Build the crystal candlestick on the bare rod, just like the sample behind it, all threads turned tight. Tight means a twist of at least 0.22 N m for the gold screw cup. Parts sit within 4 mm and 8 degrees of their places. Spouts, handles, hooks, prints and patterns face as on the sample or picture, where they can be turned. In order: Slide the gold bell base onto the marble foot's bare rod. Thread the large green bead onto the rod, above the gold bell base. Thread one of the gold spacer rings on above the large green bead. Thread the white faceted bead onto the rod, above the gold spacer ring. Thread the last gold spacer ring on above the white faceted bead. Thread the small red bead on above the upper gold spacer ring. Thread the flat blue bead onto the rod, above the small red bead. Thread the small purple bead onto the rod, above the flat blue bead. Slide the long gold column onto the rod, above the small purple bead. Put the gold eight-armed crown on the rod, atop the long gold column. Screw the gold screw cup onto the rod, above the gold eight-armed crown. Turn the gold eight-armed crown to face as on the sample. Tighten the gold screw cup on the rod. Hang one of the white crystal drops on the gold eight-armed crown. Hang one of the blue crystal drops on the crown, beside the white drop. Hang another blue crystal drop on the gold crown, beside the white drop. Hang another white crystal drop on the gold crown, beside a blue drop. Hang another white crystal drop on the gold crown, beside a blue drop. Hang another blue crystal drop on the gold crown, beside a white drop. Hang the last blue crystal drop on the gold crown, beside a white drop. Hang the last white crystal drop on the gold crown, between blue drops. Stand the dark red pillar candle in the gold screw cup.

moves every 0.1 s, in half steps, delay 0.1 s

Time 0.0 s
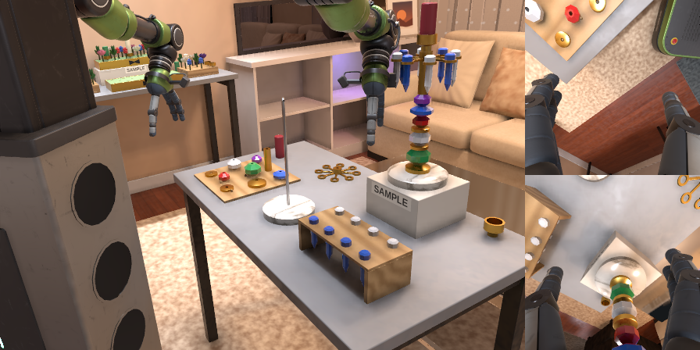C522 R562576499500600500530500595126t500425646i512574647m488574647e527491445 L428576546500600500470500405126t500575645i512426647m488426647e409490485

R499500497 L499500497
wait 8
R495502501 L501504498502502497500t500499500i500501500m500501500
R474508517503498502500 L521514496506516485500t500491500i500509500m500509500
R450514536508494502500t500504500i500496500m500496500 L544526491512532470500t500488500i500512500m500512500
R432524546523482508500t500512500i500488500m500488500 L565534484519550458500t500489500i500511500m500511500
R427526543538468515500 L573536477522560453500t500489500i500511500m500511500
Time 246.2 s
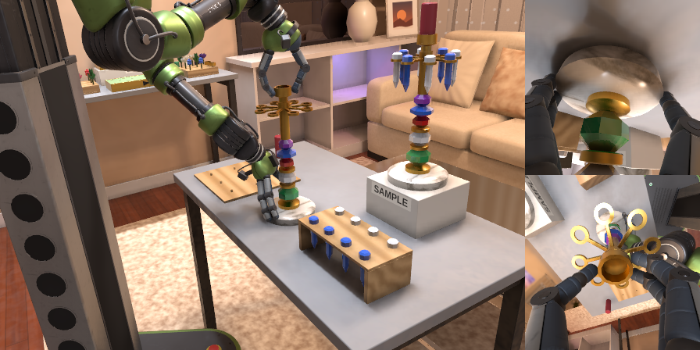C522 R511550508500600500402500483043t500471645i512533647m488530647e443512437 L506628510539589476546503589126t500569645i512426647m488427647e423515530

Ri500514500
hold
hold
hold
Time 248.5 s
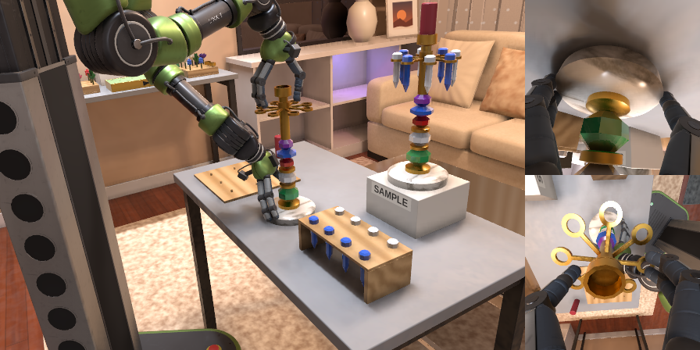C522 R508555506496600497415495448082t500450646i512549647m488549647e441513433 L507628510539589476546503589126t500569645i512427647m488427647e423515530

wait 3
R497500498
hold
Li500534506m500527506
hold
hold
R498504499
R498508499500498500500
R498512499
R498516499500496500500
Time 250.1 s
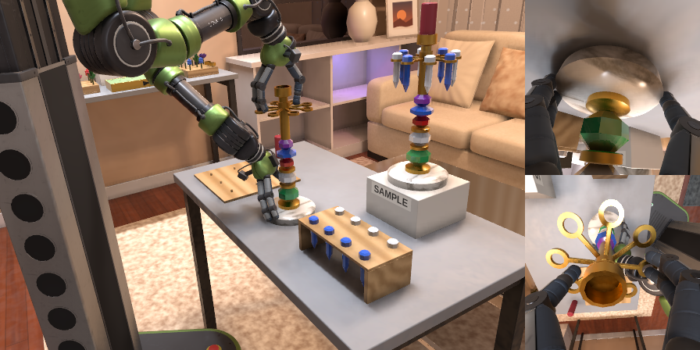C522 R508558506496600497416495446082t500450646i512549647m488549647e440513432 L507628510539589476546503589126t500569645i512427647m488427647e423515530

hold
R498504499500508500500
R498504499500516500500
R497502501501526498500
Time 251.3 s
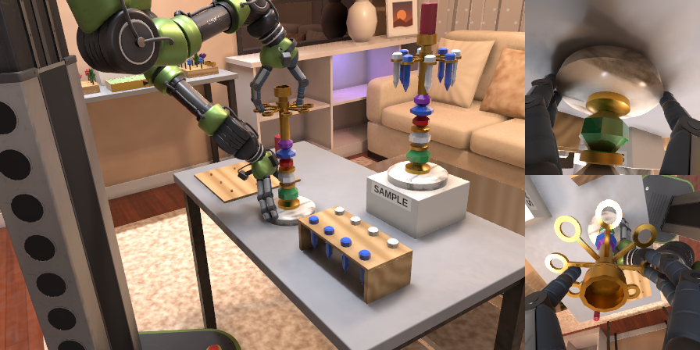C522 R508559507495600499403495477082t500450646i512549647m488549647e441512435 L506628510538589476548503588126t500569645i512427647m488427647e423515530

R499502502500528500500m500503500
hold
hold
hold
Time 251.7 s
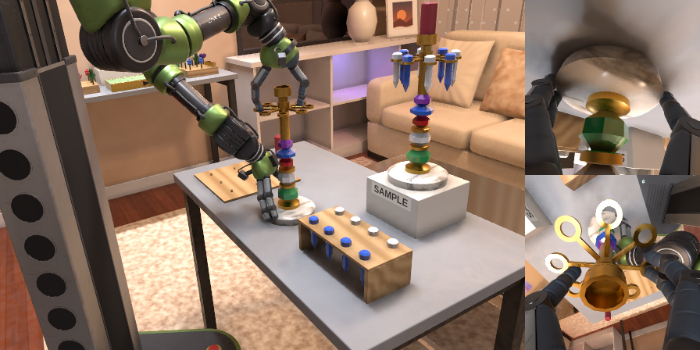C522 R508559507495600499401495489082t500450646i512549647m488549647e442512436 L506628510538589476548503588126t500569645i512427647m488427647e423515530

Rt500498499
hold
Rm500503500
Rt500497500
R497502501501510498500
R497502501501518498500
R499502502501526498500m500504500
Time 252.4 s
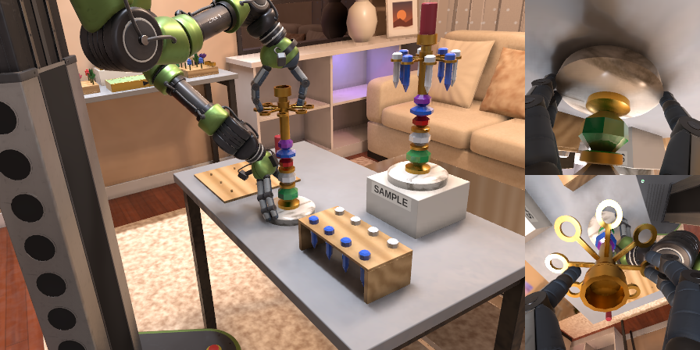C522 R508559507495600499401495490082t500450645i512549647m488549647e442512436 L506628510538589476548503588126t500569645i512427647m488427647e423515530

R499502502500530500500
R499502502498532499500 Li500535507
R499502502498532499500t500497500
R499502502499528497500
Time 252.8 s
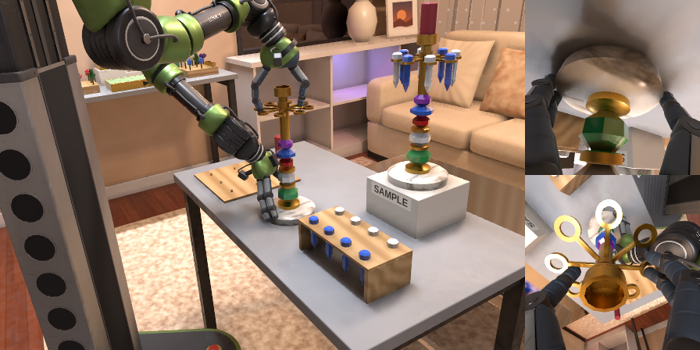C522 R508559507495600500400495502082t500450645i512549647m488549647e443512438 L506628510538589476548503588126t500569645i512427647m488427647e423515530

R499502502501522498500m500505500
R499502502501516498500
hold
hold
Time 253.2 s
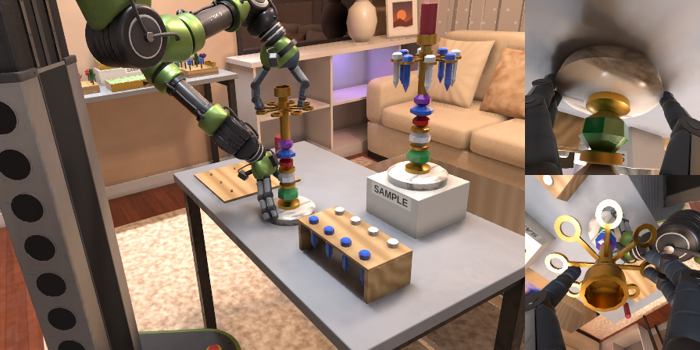C522 R508559508495600501401495514082t500450646i512549647m488549647e443511439 L506628510538589476548504588126t500569645i512427647m488427647e423515530

hold
hold
R498502499500508500500m500506500
R497502501500516500500
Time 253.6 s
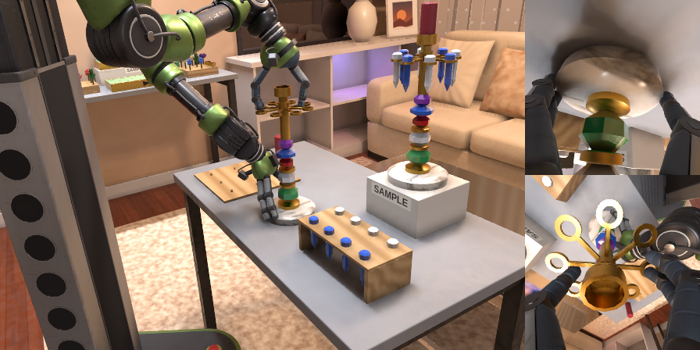C522 R508559508495600501401495516082t500450646i512549647m488549647e444511440 L506628510538589476548504588126t500569645i512427647m488427647e423515530

R499502502500526500500
R499502502498530499500m500506499
R499502502498532499500t500496499
R499502502501534498500
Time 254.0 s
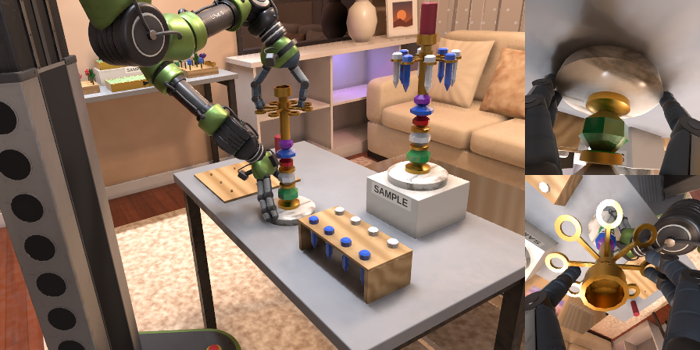C522 R508559508495600501403495525082t500450646i512549647m488549647e444510441 L506628510538589476547504588126t500569645i512427647m488427647e423515530

R499502502501536498500
R502502501501536498500
R502502501498536499500m500507500
R502502501498536499500t500497500
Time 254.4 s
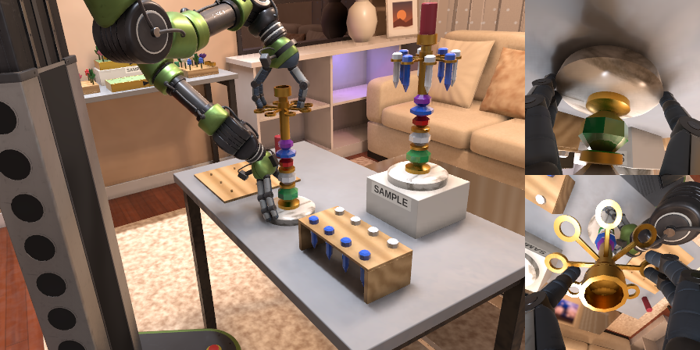C522 R508559508496600502409495540082t500449645i512549647m488549646e446510443 L506628510538589476548504588126t500569645i512427647m488427647e423515530

R502502501498538499500
R502502501500538500500m500507500
R502502501500534500500t500496500
R500502500500528500500
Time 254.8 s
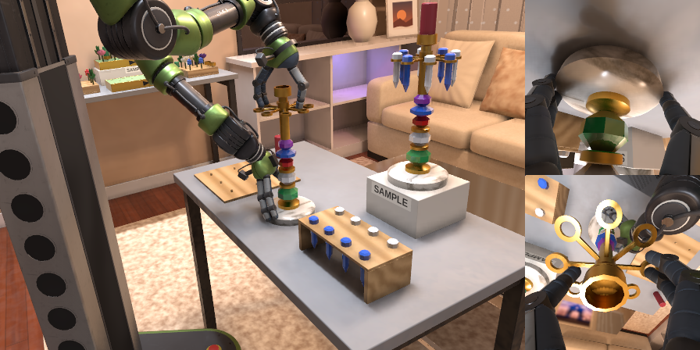C522 R508559509496600503416495555082t500450645i512549647m488549646e447509446 L506628510538589475548504588126t500569645i512427647m488427647e423515530

R500502500
hold
Rm500508500
Rm500508499
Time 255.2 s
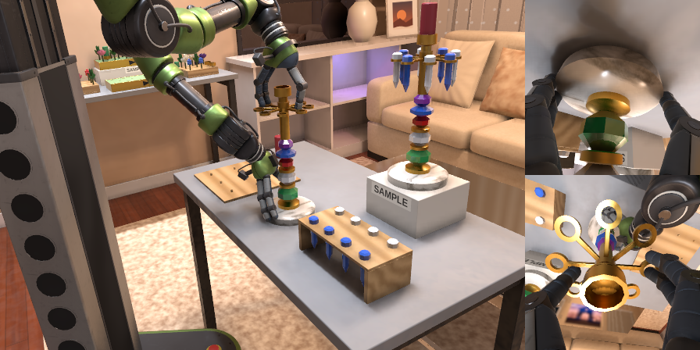C522 R509559509496600503422495562082t500450646i512549647m488549647e448508447 L506628510538589475548504588126t500569645i512427647m488427647e423515530

hold
Rt500495500
hold
R500502500501510498500
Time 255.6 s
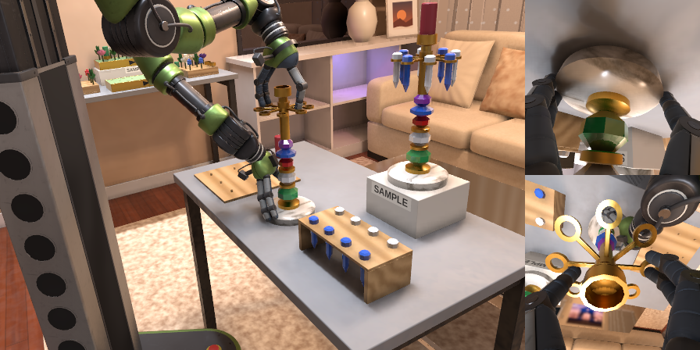C522 R509559509496600503423495563082t500450646i512549647m488549647e448508447 L506628510538589475548504588126t500569645i512427647m488427647e423515530

R500502500501518498500
R500502500500524500500m500509500
R502502501500530500500
R503502499500532500500t500495499
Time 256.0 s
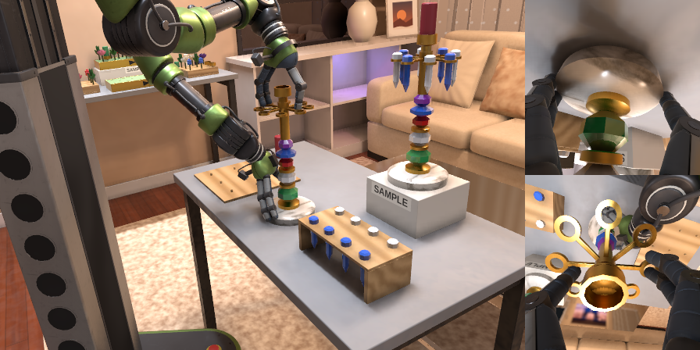C522 R509559509497600503426495567082t500449646i512549647m488549646e449508448 L506628510538589475548504588126t500569645i512427647m488427647e423515530

R503502499500532500500m500509499
R503504499500530500500
R503504499500528500500m500509499
hold
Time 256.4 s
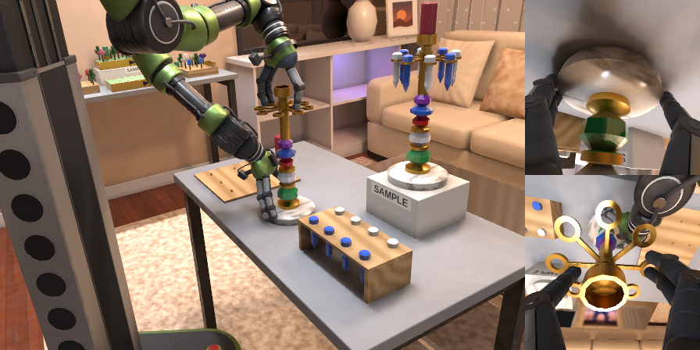C522 R509559509497600504434495575082t500450646i512549647m488549647e450507449 L506628510538589475549504587125t500569645i512427647m488427647e422515530

R501502498
Rm500510499
Rt500494499
hold
hold
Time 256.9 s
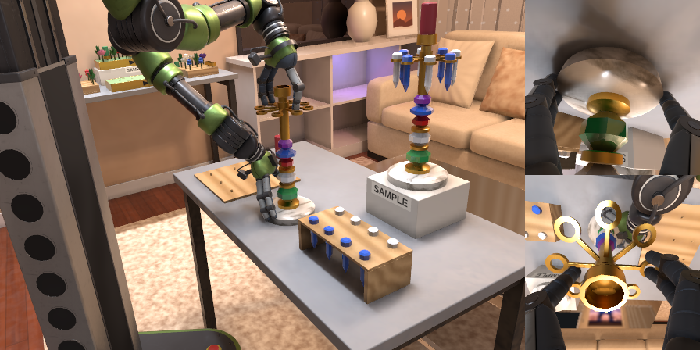C522 R509559509497600504437495578082t500450645i512549647m488549647e450506450 L506628510538589475549504587125t500569645i512428647m488427647e422515530

R501502498499502497500
R499502497499490497500t500491499i500502500m500512499
R499496497498488499500m500513499
R499488497t500493499i500501500m500511499
R499480497500502500500t500493499i500499500
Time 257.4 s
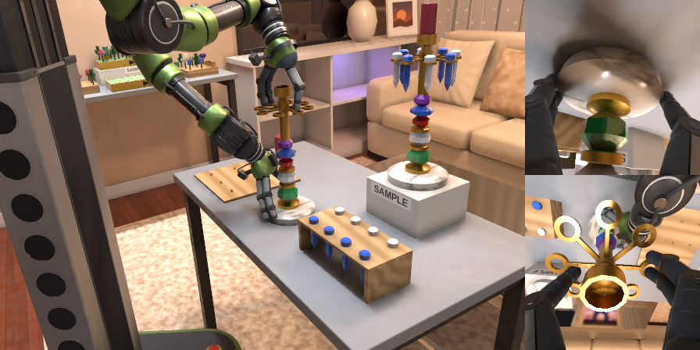C522 R509559509497600504432495573083t500450645i512550647m488549647e450507449 L506628510538589475549504587125t500569645i512428647m488427647e422515530

R499476497500500500500i500499500
R498482499501470498500
R497490498500432500500t500500501m500495500
R495498497500402500500t500505501m500491501
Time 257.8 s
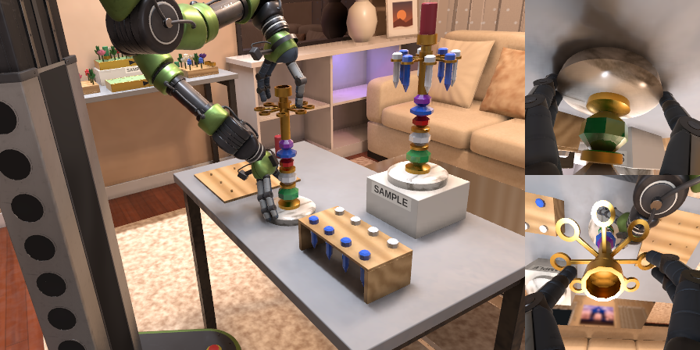C522 R509556509497600504429495570093t500444645i512550647m488559646e449507449 L506627510538589476547504588124t500569646i512427647m488427647e422515530

R495500497500388500500
R495500497499382497500t500504500
R497500498501382498500
R497500498501380498500
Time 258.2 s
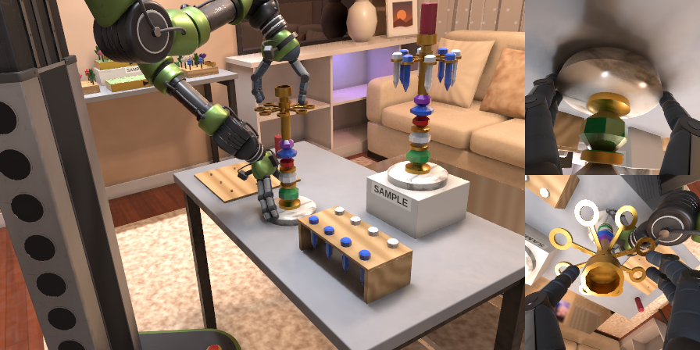C522 R508555509495600501403494522085t500448645i512550647m488551647e445510442 L506627510539589476546504588124t500569645i512428647m488427647e423515530

R495502497501386498500
R490504497502414497500
R483504497502446497500
R483504497501474498500
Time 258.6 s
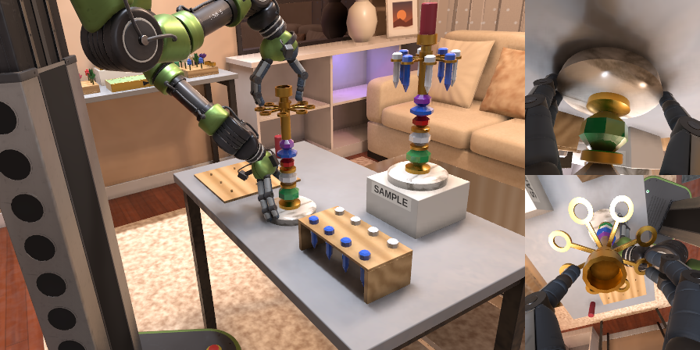C522 R508555509495600498407495463084t500449645i512550647m488550647e442512436 L507627510539589476546504589124t500569645i512428647m488427647e423515530

hold
hold
hold
hold
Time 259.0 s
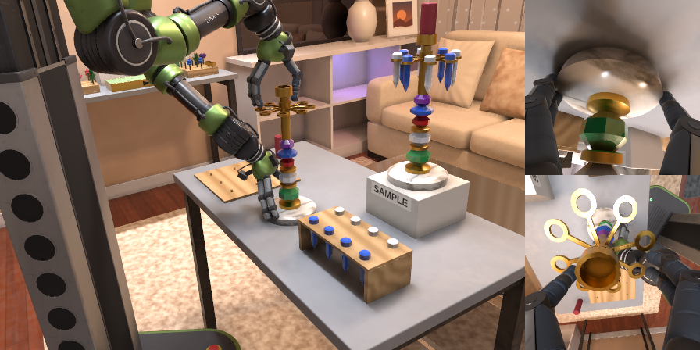C522 R506555509496600498412496452084t500449645i512550647m488550647e440513434 L507627510539589476546504589124t500569645i512428647m488427647e423515530

R499502497500498500500
R500506496500486500500
R501510494500474500500
R502512492500466500500
R501514491500474500500
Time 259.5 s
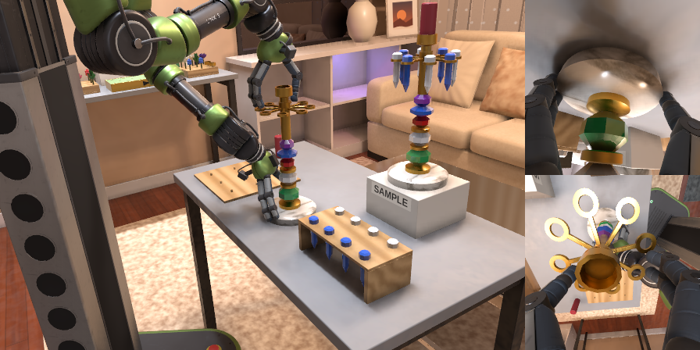C522 R506556508496600497415495448084t500449645i512550647m488550647e440513433 L507627510539589476546504589124t500569645i512428647m488427647e423515530

R500514496
R499514497
R498512499
R498510499
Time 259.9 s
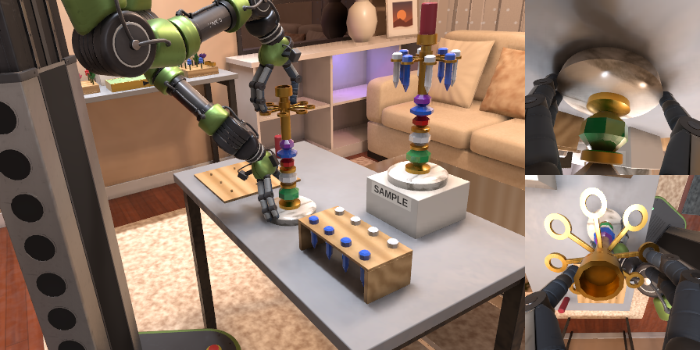C522 R506558508496600497421495438084t500449645i512550647m488550647e440513432 L507627510539589476546504589124t500569645i512428647m488427647e423515530

hold
R498504499500510500500
R499502502500520500500
R498502503500528500500i500501500
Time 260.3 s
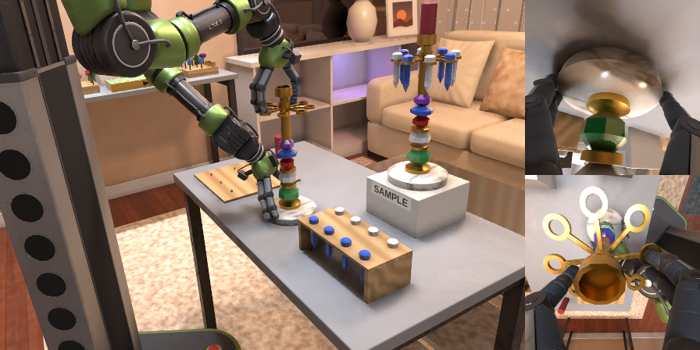C522 R507559508496600497421495439083t500449645i512549647m488550647e440513432 L506627510539589476546504589124t500569645i512428647m488427647e423515530

R498502503501532498500
R498502503501528498500
R498502503501522498500
R498502503i500501500
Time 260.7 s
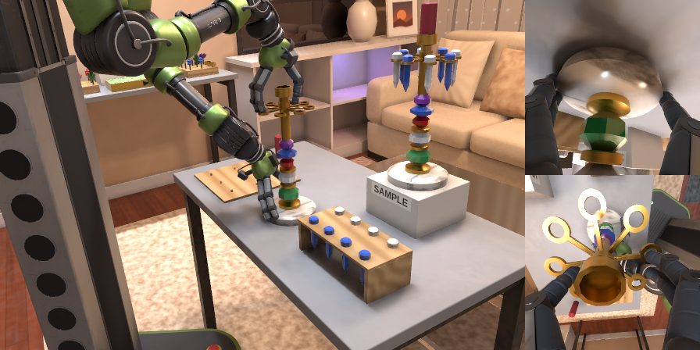C522 R507559508496600497414495450083t500450645i512549647m488550647e440513433 L506627510538589476547504588124t500569646i512428647m488427647e423515530

Ri500501500
hold
hold
R499502502502510501500
R498502503502516501500
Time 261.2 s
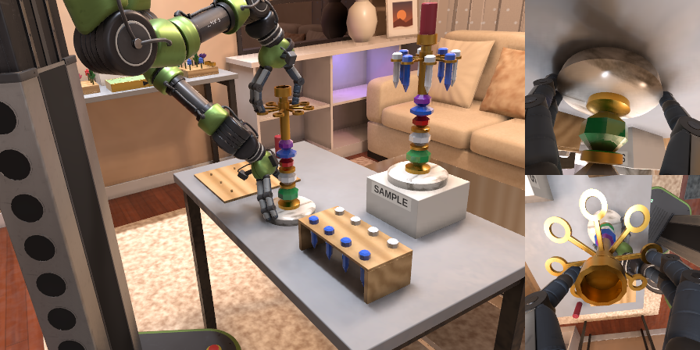C522 R507559508496600497412496452082t500451645i512550646m488550647e440513433 L506627510538589475548504588124t500569646i512428647m488427647e422515530

R498502503502522501500
R500502504501526498500t500498501
R500502504501530498500t500497501
R500502504500528500500
